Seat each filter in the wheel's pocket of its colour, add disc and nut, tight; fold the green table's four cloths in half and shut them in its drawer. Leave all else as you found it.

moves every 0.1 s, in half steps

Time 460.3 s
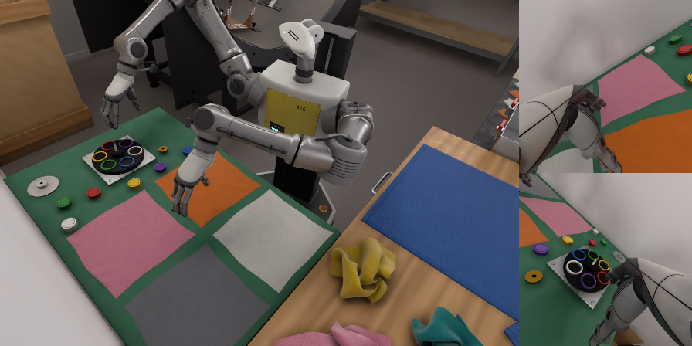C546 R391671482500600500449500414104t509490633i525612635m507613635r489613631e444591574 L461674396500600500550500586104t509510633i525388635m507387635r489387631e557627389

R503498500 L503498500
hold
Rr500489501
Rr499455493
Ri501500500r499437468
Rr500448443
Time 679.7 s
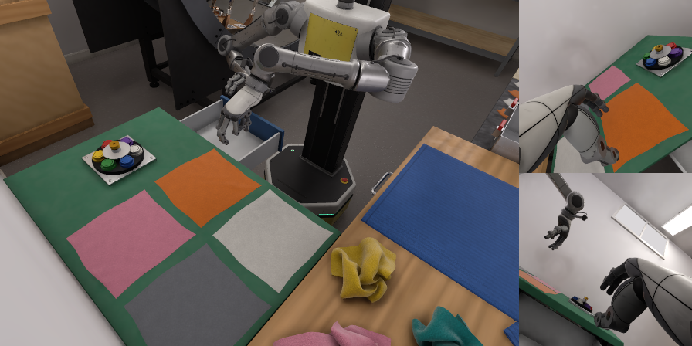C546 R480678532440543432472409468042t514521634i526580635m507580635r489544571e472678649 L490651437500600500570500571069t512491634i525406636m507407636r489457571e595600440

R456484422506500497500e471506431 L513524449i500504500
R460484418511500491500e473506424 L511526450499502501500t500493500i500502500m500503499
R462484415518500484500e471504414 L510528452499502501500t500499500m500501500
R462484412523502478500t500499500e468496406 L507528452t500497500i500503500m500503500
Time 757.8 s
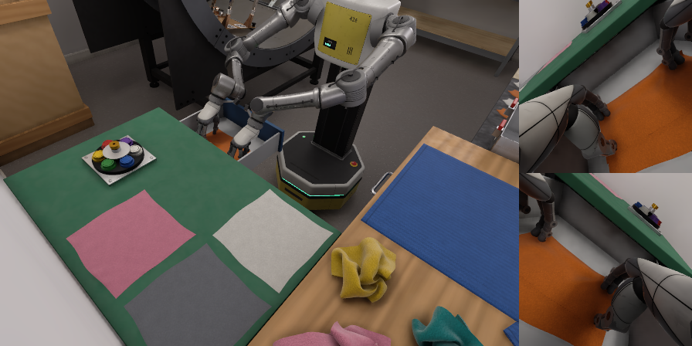C546 R457724526499600499436499423047t513519634i526583635m507583635r489543571e483674634 L492724493499600499570501572047t514479634i526417635m507417636r489456571e589639495

R507500507 L509500508t500502500
R507500507 L509500508
R507500507t500499500m499500500 L509500508m500501500
R509500505m499500500 L507500507
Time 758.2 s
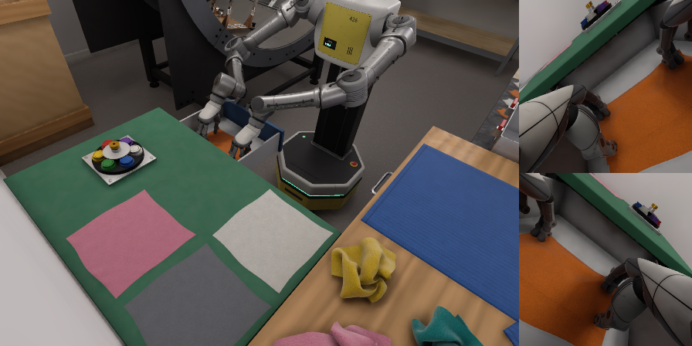C546 R458724527499600499436499423046t513520635i526583635m507583635r489543571e483675636 L493724494499600499570502572048t513481634i526417635m507417636r489456571e590638494

Rt500499499 Lm499501499
R504500501 Lt500501500
Rt500498499
Rt500498500 Lt500502500
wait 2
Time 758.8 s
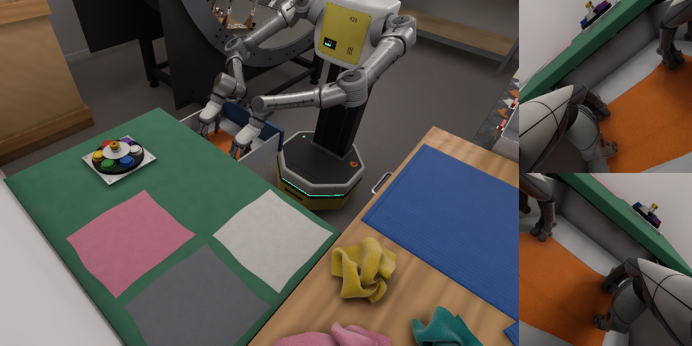C546 R458724527499600499436499423047t513519634i526582635m507582635r489543571e483675636 L493724495499600499570501572048t513481634i526417635m506418635r489456571e590638494

R503496500 L504496501
R501494501 L504494501
R501492501 L503494500
Rt500501500 Lt500499500
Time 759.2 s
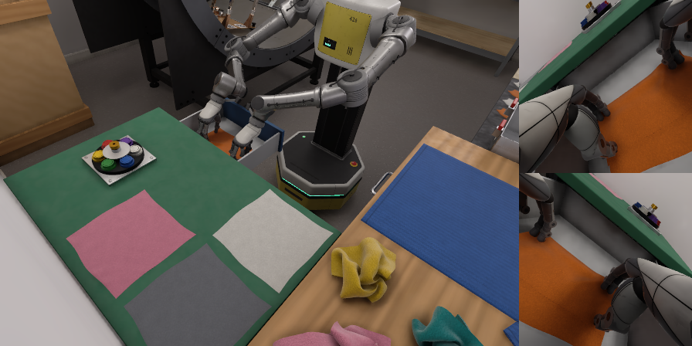C546 R458724528499600499436499423048t513518634i526583635m507582635r489543571e483675637 L494724495499600499570501572049t513482634i526417635m506418635r489456571e590638494

hold
hold
R504498501 L503498503
R506498503 L506498506
R507498507 L507498507
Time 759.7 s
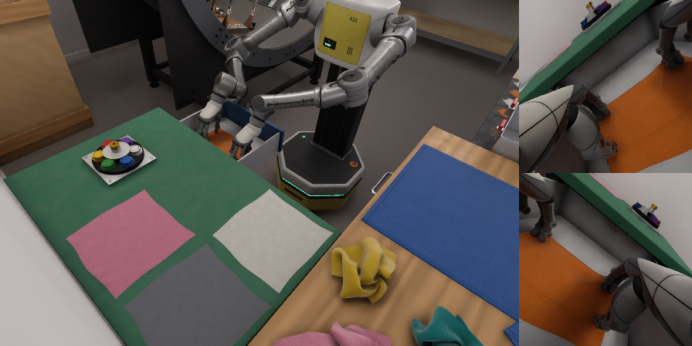C546 R459724528499600499436499423047t513519634i526583635m507582635r489543571e483675637 L494724495499600499569501572048t513481634i526417635m506418635r489456571e590638494

R507498507 L509498505
R509498505 L507498504
R507498504 L507498504
hold
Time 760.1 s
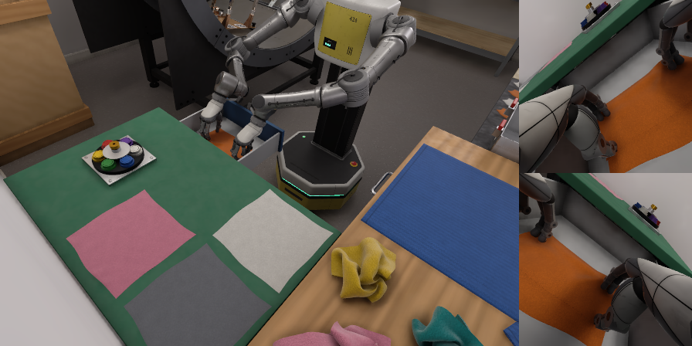C546 R460724529499600499436499423047t513519634i526583635m507582635r489543571e483675638 L495724496499600499570501572048t513481634i526417635m506418635r489456571e591638493

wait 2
R501494501 L501494501i500501500
R501492501t500501500i500498500m500498500 L501492501t500498500i500502500m500501500
R503488500i500499500m501500500e493490496 L504488501t500499500i500501500
R504484501t500505500i500497500m500498500r500500499 L504486501t500495500i500502500m500502500r500500499
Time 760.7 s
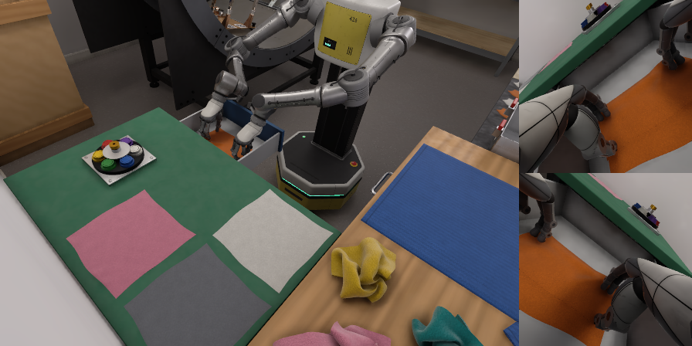C546 R460723529499600499436499423046t513519634i525581635m507581635r489543571e483675638 L495723496499600499570501572046t513480634i526418635m506418635r489456571e591637493

R509484505t500501500i500499500r500500501 L509484505501500499500t500499500m500500501r500501500
R512486511501500499500t501503500i500496500m500495500r500500501 L512486511t501496500i500505500m500503501r500501500
R515492514t501504500i500495500m500495500 L516492515t501496500i500505500m500507500r500500501
R516494515t501505500i500494500m500494500 L516496518t501494500i500506500r500499500
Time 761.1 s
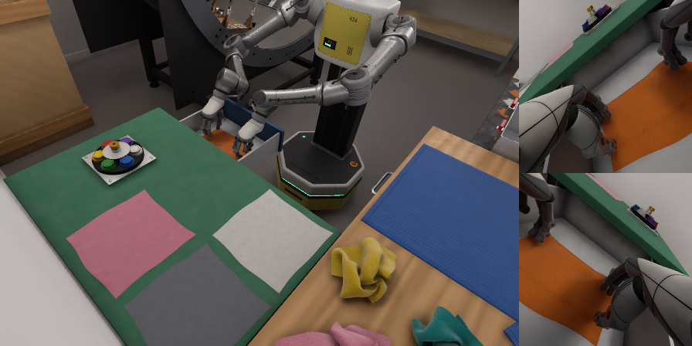C546 R461721531500600499436500423040t514522634i525578635m507578635r489543572e482674640 L496721498500600499570501572040t514477634i526422635m506420636r489457571e592635492

R517498517t501507500i500495500m500495500 L517498517t501492500i500505500m500506500
R517498517t501509500i500495500m500495500 L516498515501500499500t501491500i500505500m500505500
R517498517501500499500t501508500i500495500m500495500 L516500515t501496500i500505500m500505500
R516498515t500503500i500495500m500495500 L516500515t501497500i500505500m500505500
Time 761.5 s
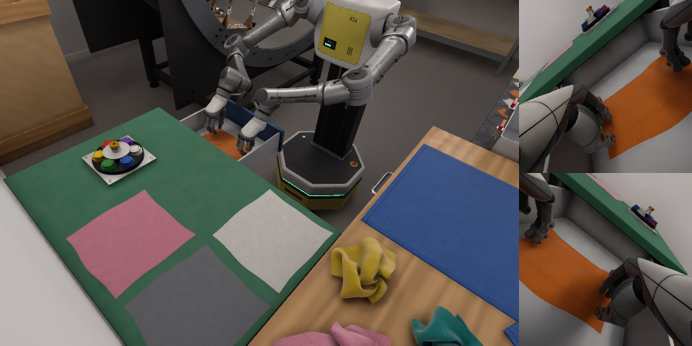C546 R465720534500600500436500423022t516533634i525571635m507571635r489543572e482674643 L499721501500600500570500572022t516467634i526429636m506429635r489456571e593635491

R516500515t500502500i500495500m500495500 L517500517t500499500i500501500m500501500
R516502515t500502499i500498499m500498499r500500499 L517500517501500499500t500494499i499503499m500502499r500500499
R513504512t500499500i500499500m500499500 L513504512t500499500i500502500m500502500r500501500
R507508507501500499500t500499500 L507510507t500498499m500502499r500501500
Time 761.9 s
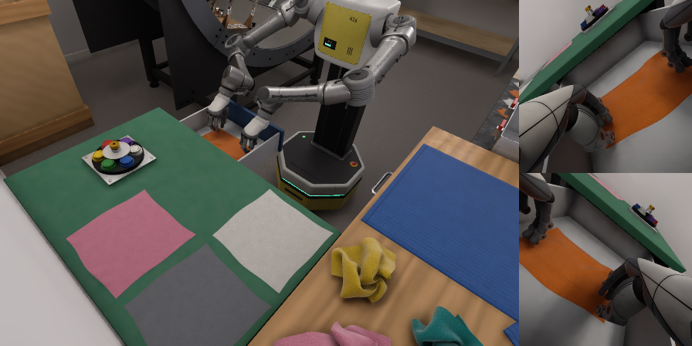C546 R467721537500600500436500423016t516535633i525567635m507567635r489543571e483675646 L502721504501600500569499572015t516464634i525433635m506432635r489457571e594635490

R504508501t500504500i500497500m500497500r500500499 L504510504t500493498i500504499m500504499r500500498
R503506500t501510497i499494498m500495498r500500497 L503506500t499500500i500501500m501500500r500499500
R503504500t500501500i500501500m500501500r500500501 L503504500t500497500i500502500m500502500r500499499
R503504503t499497501i500502501m500502501 L503504500t499504502i500498501m500499501r500500502
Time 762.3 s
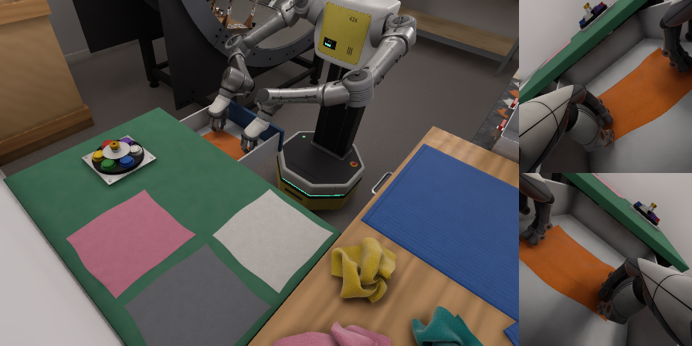C546 R467723537501600501436501423007t517540632i525563634m507563634r489543569e483676646 L502723505501600501569499572011t517462633i525435635m507435635r489456570e594636490

R501506501r500500502 L501504501i500499500
R501506501i500501500 L503504500
R503504500 L503504500t500501500
R503502500 L503504500
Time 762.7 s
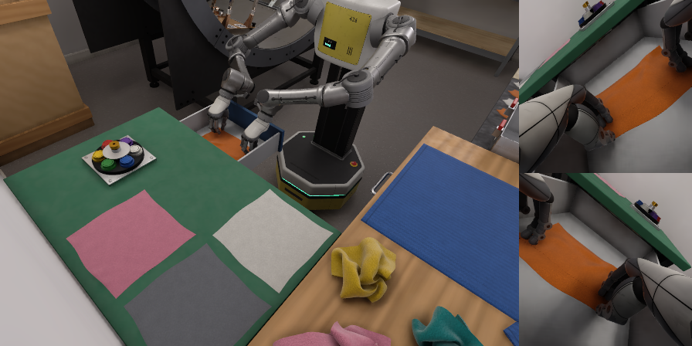C546 R467724538501600501436501423015t516535634i525566635m507566635r489543571e484677646 L503724505501600501570499572014t516465635i525434635m507434635r489457572e593637491

R503502500
hold
Rm500501500
Lm500499501
Li500499501
Ri501500501
Rt500498500i501502501m500503501 Lt500502500i500497501m501497501
R501500499i501503501 L501502499i501496501m501496501
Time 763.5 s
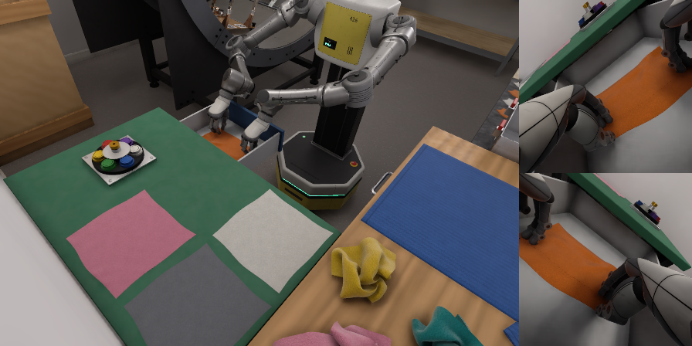C546 R467724538501600500436501423016t516534634i526566636m507567635r489543571e484677646 L503724505501600500570499572016t516466635i525434636m507434635r489457572e593637491

R500502497i500504500m500503501 L500502497t500501499i501497500
R498502496t500497500i500506500m500505500 L498502496t500503500i501494500m500494500
R498502496t500499500m500504500 L498502496t500501500i500496500m500496500
R498500496t499497500i500508501m500507501 L498502496t499504500i500493500m500493500
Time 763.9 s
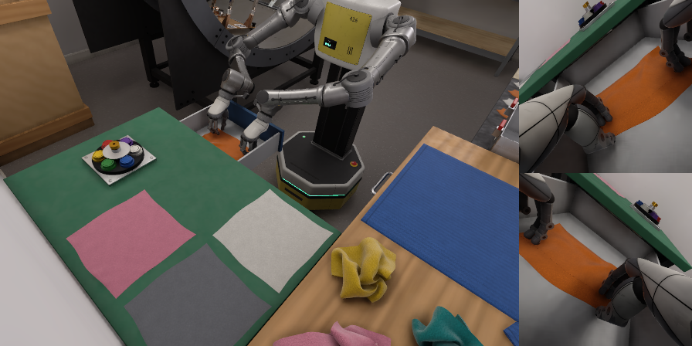C546 R467725537501600500436501423022t515532634i526570635m507570635r489543571e484677645 L502724504501600500570499572021t516468634i526431635m507430635r489457572e593637491

R500500497 L498502496t500502500
R498500496t499496500i500508500m500507501 L498502496t499505500i500491501m499492501
Li500492501
R500502497m501505500
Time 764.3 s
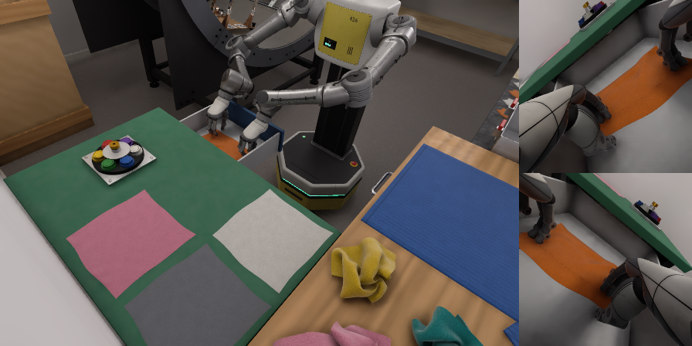C546 R466724536501600500436501423032t515528634i525577635m507576635r489543571e484677645 L501724504501600500570499572033t515473634i525424635m506423635r489457572e593637491

L501502499t500501500
Rm500502501 Li500498500
Ri501500501 Lm500499501
Ri501499501m500500501 Li500500501m501500501
Rm500500501
Ri500498500m500499501 Li501501501m501501501
R501500501 L503502500i501501500
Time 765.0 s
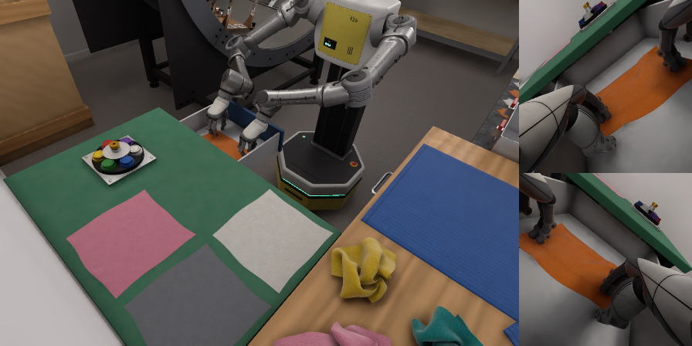C546 R466724536501600500436501423032t515528634i526576636m507576636r489543571e484677644 L501724503500600500570500572033t515473634i526424636m507424636r489457572e593637491

R501498501i500497500m500499500 L503500500t500499500i500502500m500502500
R501494501m500498500 L504494501i500503499
R501490501t500501500i500497500m500497500 L504490501t500499500i500504499m500503499
R500486500500500503500t500502500m500498500 L503486497t500498499i500503499
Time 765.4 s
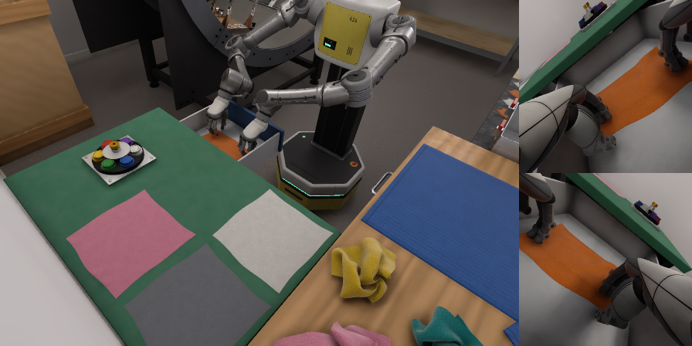C546 R466724536501600501436501423030t515528634i526573636m507574636r489543571e484676645 L501724503501600500570499572030t515472634i526427635m507426635r489457572e593636491

R498486496497500503500t501507499i499496499m500497499r500500498 L500486494499500501500t500494499i499504500m500503499r500500498
R497488494497500503500t500502500i500497500m500497500r500501500 L497490494497500503500t500498500i500502500m500503500r500500499e501506501
R496494493497500503500i500498500m500498500r500500501 L496496493497500503500t500501500i500499500m499500500
R494496492t500504499i500497499m500497499r500500499 L494500492497500503500t500496499i500502499m499503499r500500499
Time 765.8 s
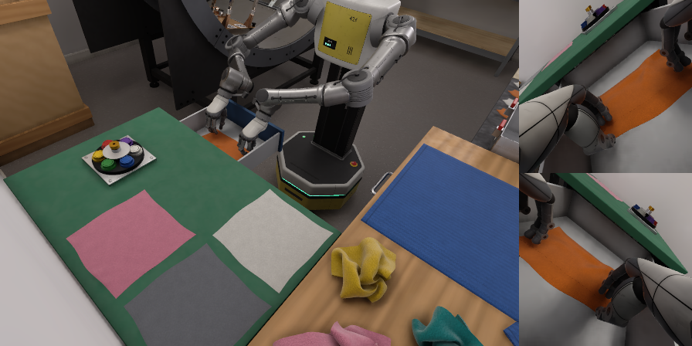C546 R465722535499600499436498423023t515531634i526570636m507571635r489544572e483676644 L500722502499600499570501572025t515470634i526429635m507429635r489457571e593636491

R494500492497500503500t500501500i500497500m500498500r500499500 L493498490497500503500t500499500i500503500m500502500r500500501
R496500493t500503500i500497500m500496500 L496500493497500503500t500498501m500503501
R498504496497500503500t500501500i500499500m500499500r500500501 L497502494t500499501i500502501m500503501
R500502497t500499500i500499500m500499500 L500504497t500497500i500502500
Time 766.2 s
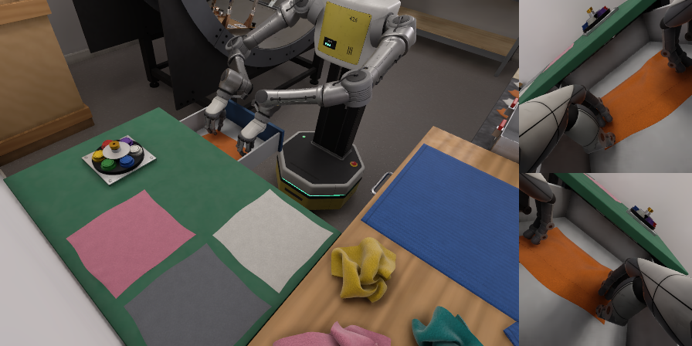C546 R464723533498600497436496423016t516534634i526566635m507567635r489543571e484676643 L498723500498600497570503572018t516467634i526432635m507433635r489457571e593637491

R500504500t500499500 L501504499t500496499m500502499r500500499
R500504500t500504499i499498499m500497499r500500499 L503504500t500499500i500501500m500501500r499500500
R503504500t500500501i500499500m500499500r500501500 L503504500t500499500m500501500r500500499
R503504500t500499500r500501500 L501506501t500495499i499503499m500503499r500500498
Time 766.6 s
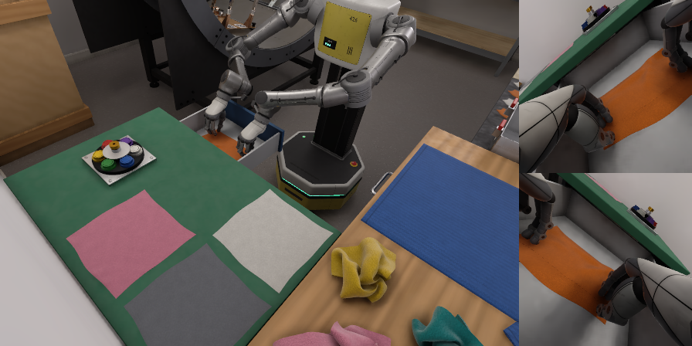C546 R463724533498600497436496423015t516534634i525565635m507566635r489544571e484677643 L498724500498600497569503572014t516465634i526434635m506434635r489457571e593637492

R503504500t500503499i500498500m500498500r500500499 L501506501t500500501i500501500m500499500r501500500
R503504500t500501500i500501500m500500501r500499500 L503504500m500499500r500500501
R503504500t500502500i500499500m500499500 L503502500i501499501
Rt500505499i500497499m500498499r500500498 Lt500503500i500499500
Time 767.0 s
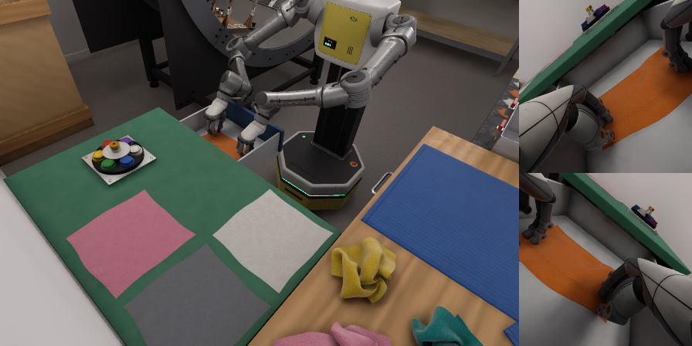C546 R463725533497600497436496423012t516536633i526565635m507565635r489543571e485677643 L498724500498600497569503572012t516463634i526435635m506434635r489457571e592638492

Rt500507498i499496499m500497498r500500497
Rt500505499m500498499r500500497 Lt499504500
Rt499501500r500500497
Rt499498501i500501501m500501501r500500497 Lt499504501
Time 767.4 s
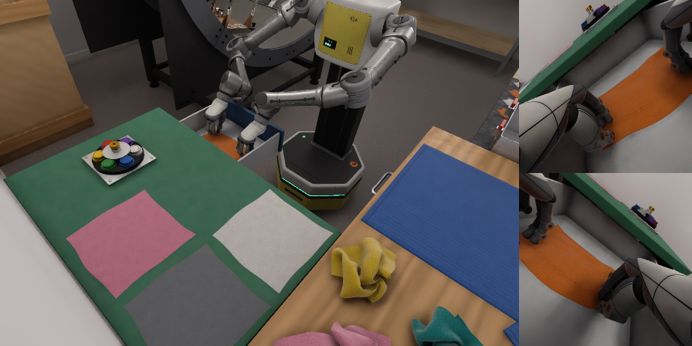C546 R463725533497600497436496423005t517541632i525562634m507563634r489543567e485677643 L498725500498600497570503572013t516464634i525435635m506434635r489457571e592638492

Rt499497501r500501498 Lt499504501m500499501
Rt499497501
Rt499496501i501502500m500502501r500501501 L503502500t499503500i500499500
R500500497501500499500t499495501i501504500m500503501r500500504 L501502499i500498500m500498500
Rt498492502i501508501m500507501r500499506 L500502497t499504500i500496500m500496500
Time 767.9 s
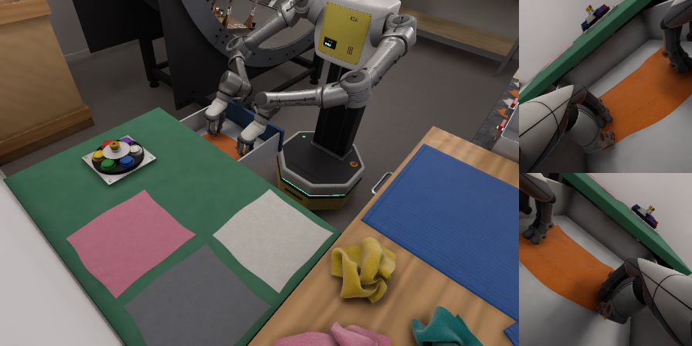C546 R463725533498600497436496423009t517539633i525563635m507564635r489544567e485677643 L498725500498600497570503572015t516465633i525434635m506434635r489457571e592638492

R498502496t499495502i500504501m500503501 L498502496t499503501
R497502497t499492501i500505500m500506500 L498502496t499506501i500494501m500494501
R499502499i500501500m500502500 L498502496i500496501
R499502499t498490500i500504500m500504500 Lt499508500i500496500m500495500
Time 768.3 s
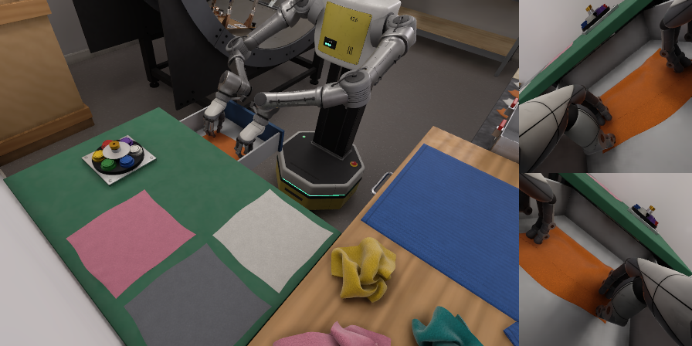C546 R463724532498600497436497423020t516533634i526570635m507570635r489543571e484677642 L497724499498600498570503572025t515469634i525428636m506428635r489457571e592638492

R500502497t498489500i500504500m500504500 L500502497
Rt498490500i500504500 Lt499507501i500497500m501497500
Rt499492500
R501502501 Lt499505501i501500500
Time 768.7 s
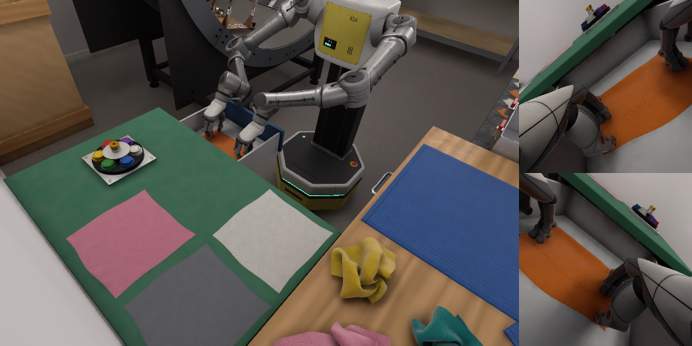C546 R462724531498600498436497423034t514523634i526574635m507574635r489543571e484677641 L497724499498600497570503572032t515473634i525425635m507425635r489457571e592638492

Rt500498500i500499500 Li500501500m499500500
Rt500507500i500497500m500498500r500500499 Lm499501500
Rt501513499i499495499m500495499r500500497
Rt501514498i499494499m500494499 Lt499506500i500498500m500499500
R501502499500500500500t500507499i500498499m500498499r500500499 L501502499501500499500
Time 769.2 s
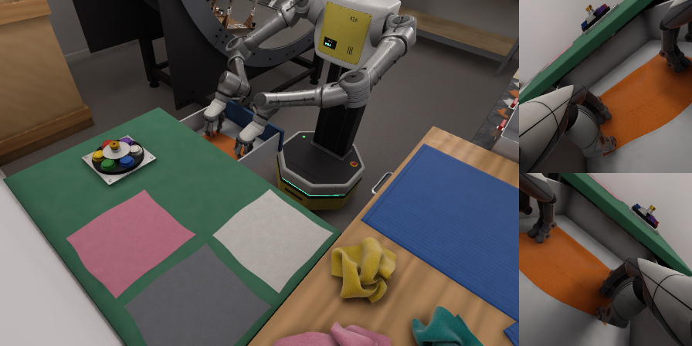C546 R462725532498600498436497423020t516534633i525569635m507570634r489543569e484677641 L497724499498600497570503572032t515474634i525426635m506425635r489457571e592638492

R500500497t499497500i500503500m500503500r500500501 L500502497t499506501i500498500m500498500
R500500497t498489502i501510501m500509501r500500502 L500502497t499507501i500497500m500497500
R498500496501500499500t499492502i501505501m500504501r500500502 L500502497i500496500m500496500
R498500496t498490502i501507501m500505501 L500502497t499507500i500496500m500496500
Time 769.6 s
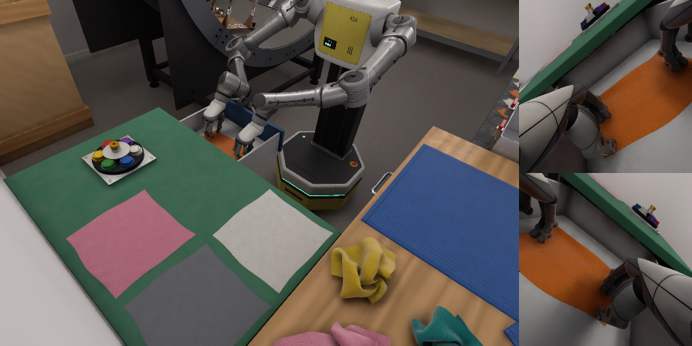C546 R462725531499600498436498423030t515529634i526575635m507575635r489543571e484676640 L496724498499600498570502572040t514478634i525422635m506422635r489457571e591638493

R497500497t499492501i500502500m500501500 L500502497t499505500i500498500m500498500
R499502499t498489500i500504500m500505500 L501502496t499507500i500497500m500497500
R499502499t499493500i500499500m500501500 L501502496
R500502497t499492500i500502500m500503500 L498502496t499508499i500496500m500496500
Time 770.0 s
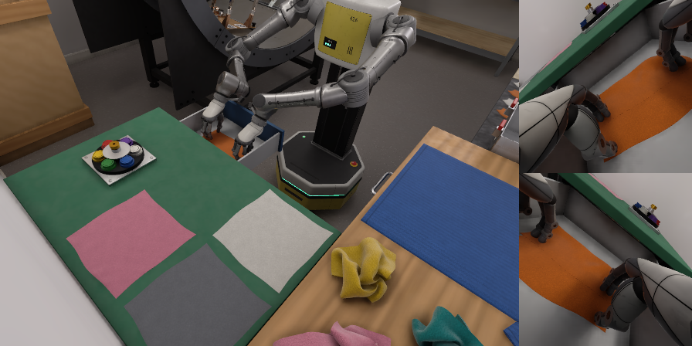C546 R461725530499600498436498423041t514521634i526578635m507578635r489543571e484676639 L496724497499600498570502572048t513483634i525419635m506419635r489457571e591638493

R500500497t498490500i500506500m500506500 L500502497500500500500
R500500497t498490500i500507500
Rt499492500 Lt500502500i500498500
Lt500499500i501500500
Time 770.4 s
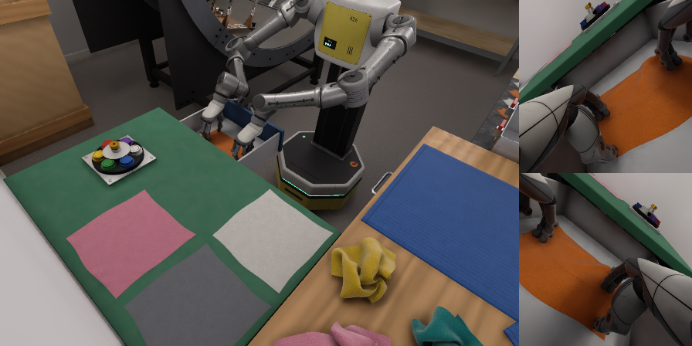C546 R461725529499600498436498423055t512512634i526584635m507584635r489543571e484676639 L495725497499600498570502572054t512488633i525417635m506417635r489457571e591638493

Rt500498500 Lt500493500i500502500m500502500r500500499
Rt500505500i500498500m500499500 Lt501488500i500505500m500504500r500500497
Rt501511500i499496500m500497500r500501498 Lt501487499i499505499m500505499
Rt501517498i499493499m500494499r500500497 Lt500492500i500504500r500500497
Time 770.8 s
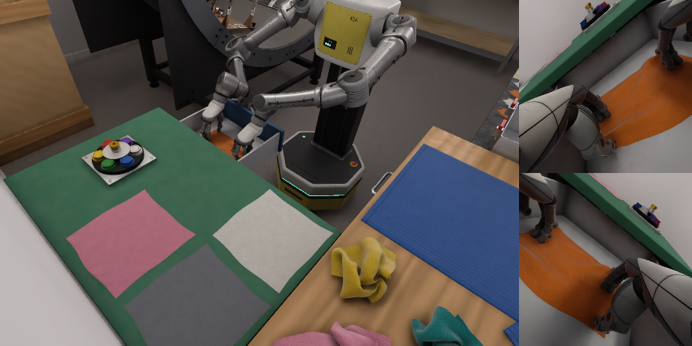C546 R461724530499600498436498423047t513518634i525582635m507582635r489544570e484676639 L495725497499600498570502572038t514476633i525422635m506421634r489456568e591638493

Rt501515498i499493499m500494499r500500497 Lt500497500i500503500m500503500r500500497
Rt500508499m500495499r500500497 Lt499500501r500500497
Rt499501500m500497500r500500497 L503500500r500499498
Rt499498501r500500497 Li500501500
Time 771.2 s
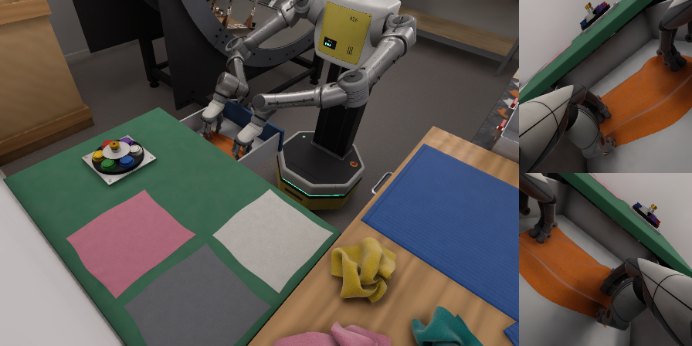C546 R461725530499600498436498423031t515529633i525576634m507576634r489544566e484676639 L495725497499600498570502572035t514475634i525424635m506424634r489456565e591638493

Ri501499501m500500501r500501497 Li500501500m500501500r500499501
Rt499497501r500501499 Lt500501500r500500502
R501496501m500500501r500501501 L503498500i500501500m500501501r500501503
R501492501i500499500m500499501r500500503 L503494500
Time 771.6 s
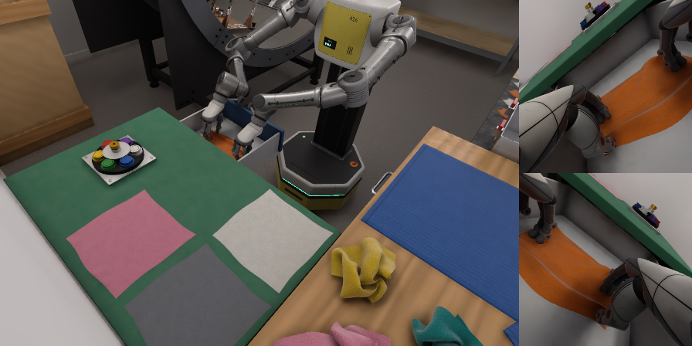C546 R461724530499600498436498423033t515526634i526575635m507576635r489545565e484676639 L495724497499600498570502572035t514475634i525425635m506424635r489456568e591638493

R503490500 L503490500r500500502
R503490500m500499500r500499502e493490493 L503490500
R504492501t500499500i500501500m500501500r500499502e494492494 L503492500t500502500i500499500m500499500r500500501
Rr500499503 L504496501t500501500i500498500m500498500r500501502
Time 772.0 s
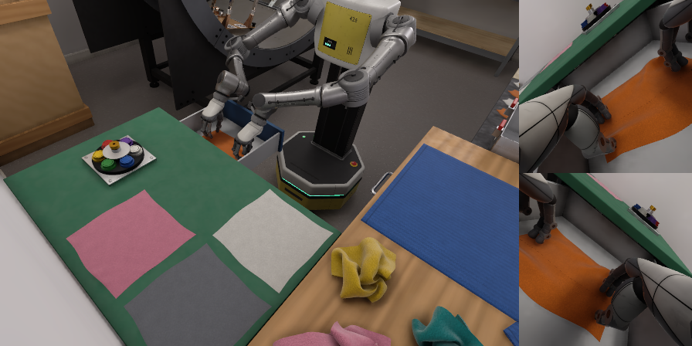C546 R461723530499600498436498423034t514525634i526575635m507576635r489544568e483675639 L495723497499600498570502572036t514477634i525425635m506424635r489456569e591637493

R504498504t499496500i500505500m500504500r500500504 L504496504t500502500i500495500m500496500
R506498506t500499500i500502500m500502500 L506498506t500500501i500498500m500498500r500500502
R507498507t500499500 L507498507
R506496506t500501500i500499500m500498500 L509498505t500499500i500500501m500502500
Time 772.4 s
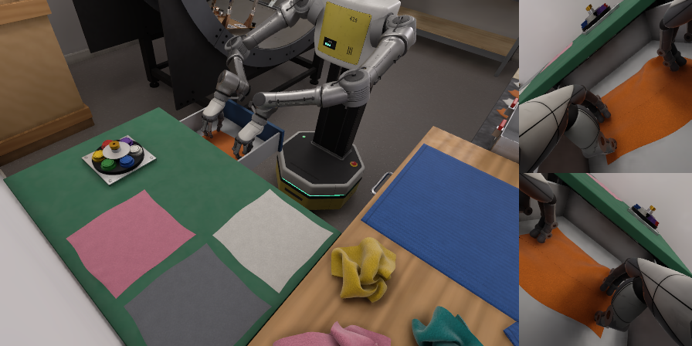C546 R461723531499600498436498423038t514523634i526578635m507578636r489544571e483675640 L496723498499600498570502572039t514477635i525422635m506422635r489457571e591637492

R506498506t500502500 L509498505t500498500m500501500
R507498504t500506499i500497499m500497499r500500498 L509498505t501493499i500501500m500503499r500500499
R507498504t500501500i500498500m500497500r500499500 L506498506t500499500i500502500m500501500r500501500
R504496504i500500501m500499500 L504498504t500499500r500501500
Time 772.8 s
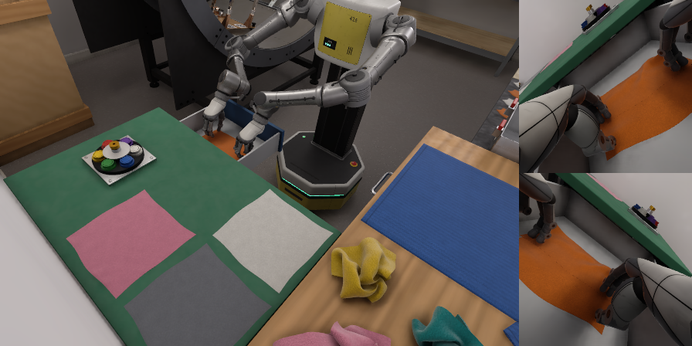C546 R462723532499600498436498423032t515527633i526575635m507575635r489543571e483675641 L497723499499600498570502572034t515473634i525423636m506424635r489457571e592637492

Rt500504500i500498500m500497500r500500499 Lt500496499i500504499m500502499r500500499
Rt500501501i500498500m500499500r500501500 Lt500499500i500502500m500501500r500499500
R503498500t500501500i500497500m500498500 Lt500499500
Ri500499500m500501500r500500501 Lt500495499i500503500m500502500r500500499
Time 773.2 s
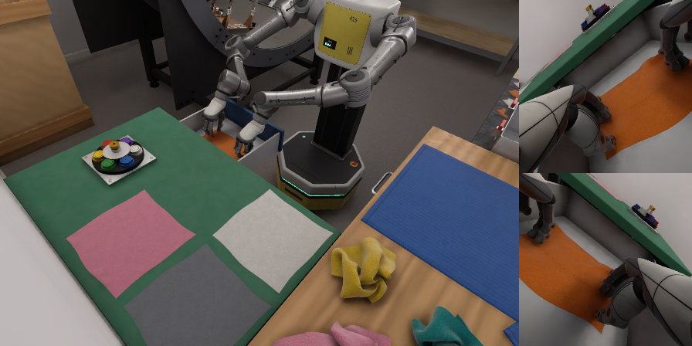C546 R462723532499600498436498423029t515528634i526573636m507573635r489544571e483675642 L497723499499600498570502572031t515472634i525425636m506425635r489456571e592637492

Lt500501500i500502500m500501500r500500501
Rm500501500 Lt500501500i500501500r500500501
Lr500500501
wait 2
R506498503 L506498503
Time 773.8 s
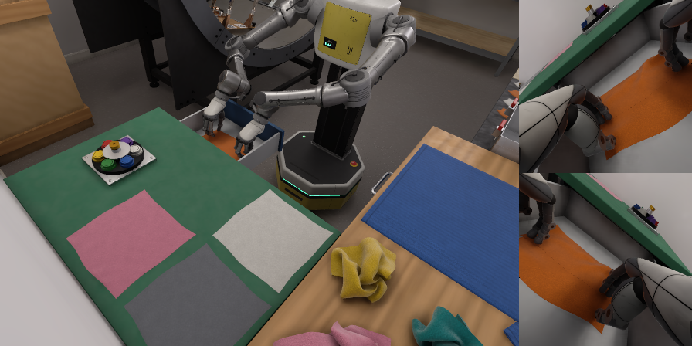C546 R462723532499600498436498423030t515527634i526573635m507574635r489543571e483675641 L497723499499600498570502572029t515472634i525427636m506426635r489456572e592637492

R507500507 L510500507
R507502507 L509502505
R504502504 L506502503
R503504500 L501504501
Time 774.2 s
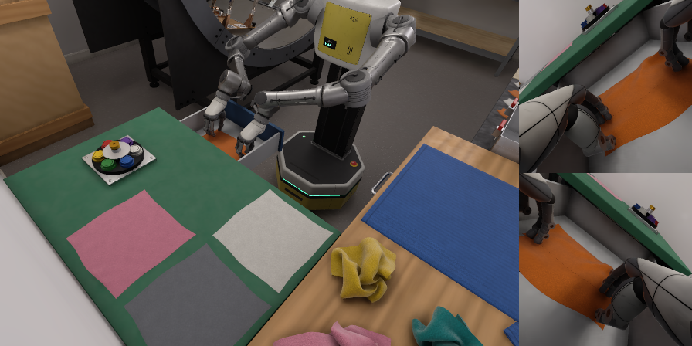C546 R463724533499600498436498423030t515527634i526573635m507574635r489543571e484676642 L498724500499600498570502572029t515472634i525427636m506426635r489456572e592637492

R503504500 L501504501
R503502500 L503504500
R501500501
hold
Rt500500501
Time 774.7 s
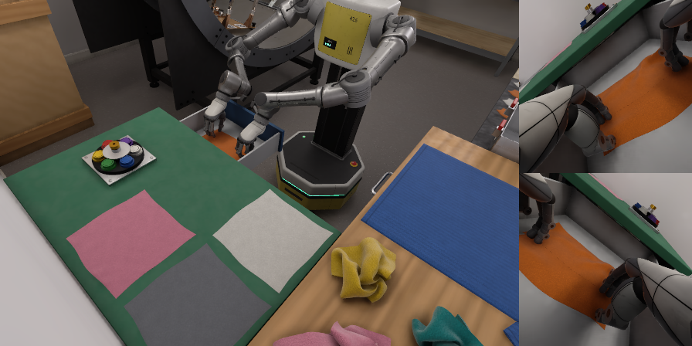C546 R463724533499600498436498423029t515528634i526573635m507574635r489543571e484676642 L498725500499600498570502572029t515472634i525427636m506426635r489456572e592638492

R503500500 Lt500501501
hold
Rt500501500i500499500m500499500 Lt500500501i500502500
R501500499t500503499 L500500500t500498500m500501500
R500500497t501508498i500497499m500497499r500500498 L500500497t501492498i500504499m500504499r500500498
R498500496t500503500i500498500m500498500r500500501 L498500496t501487497i499506499m500506499r500500497
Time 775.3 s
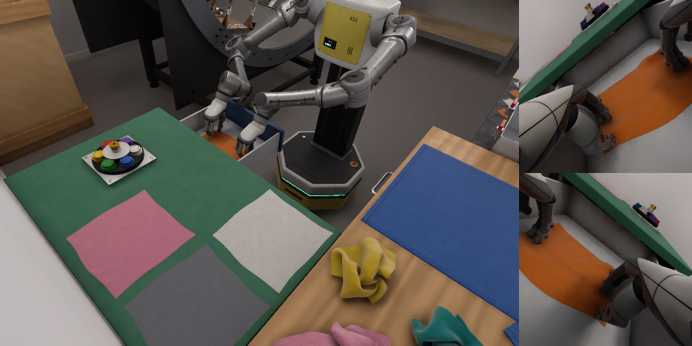C546 R463725532499600498436498423025t515531634i526572635m507573635r489543571e484676642 L498724500499600498570502572025t515469634i525429635m506427635r489456571e592638492

R498500496t500499500i500500501m500499500r500500501 L498500496t501489498m500505499r500500497
R500498497t500502500i500498500m500498500r500500499 L499498499t500492498i500505499m500504499r500500497
R500500497t500500501i500499500m500498500r500500499 L499498499t500493498i500505499m500504499r500500497
R498500496t500502501i500495500m500496501 L499498499t500494498m500504499r500500497
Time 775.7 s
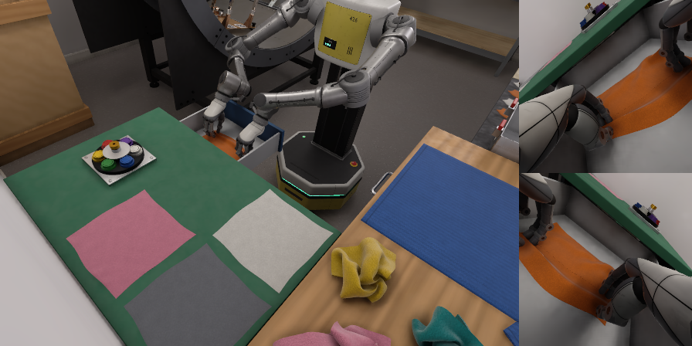C546 R463725532499600498436498423020t516533634i526570635m507570635r489543570e484676641 L497725499499600498570502572006t518457631i525436634m506434633r489456567e592638492

R498500496t500502500m500496500r500500501 L498498496t499499500i500502500m500502500r500500497
R498500496t501504500i500495500m500495500 L498498496t498511504i501496502m500497503r500500505
R498500496t501504500i500494500m500495500 L498498496t498508504i501499502m500499503
R498500496i500495500m500495500 L498498496t499503502i501502501m500502501
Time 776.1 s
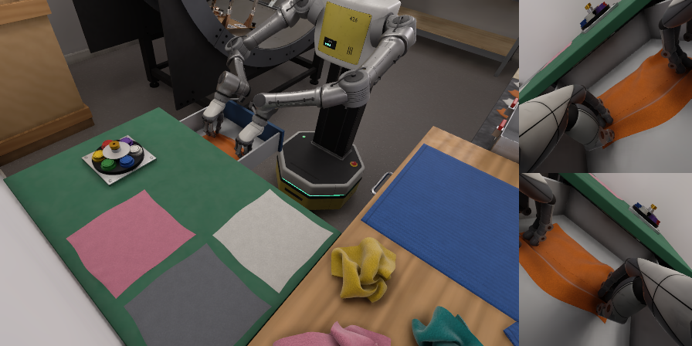C546 R462724531499600498436498423012t516537634i526564636m507565635r489543571e484676640 L496725498499600498570502572011t517462634i525436635m506434635r489457569e591638493

R498500496t501503500i500494500m500495500 L498500496t500497501i500505500m500505500r500500502
Rt501504500i500494500m500495500 Lt501495500i500506500m500505500
Ri500494500m500495500 L501500499t501496500i500505500m500505500
Rt501503500i500494499m500495500 Lt501495500i500506500m500505500
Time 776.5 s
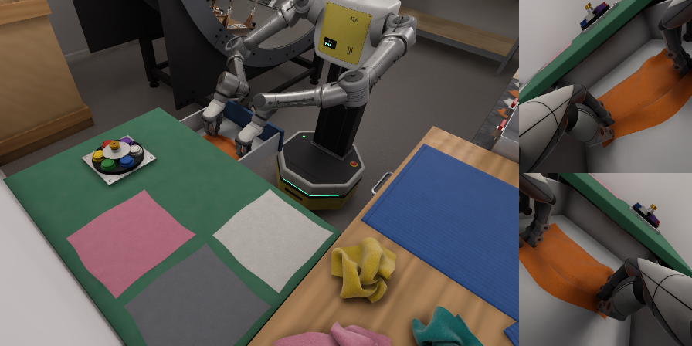C546 R461724530499600498436498423000t517541634i526557636m507557635r489543571e484676640 L496724498499600498570502572001t517459635i526442636m506440636r489457571e591638493

Rt501504501i500494499m500495500 Lt501495500i500506499m500505500
Rt501504500m500495500 Lt501494500i499506499m500506500
Rt501506500m500495500 Lt500498499i499506498m500507499
Rt501506498i498496499m499496498 Lt501494498i498503499m500503498
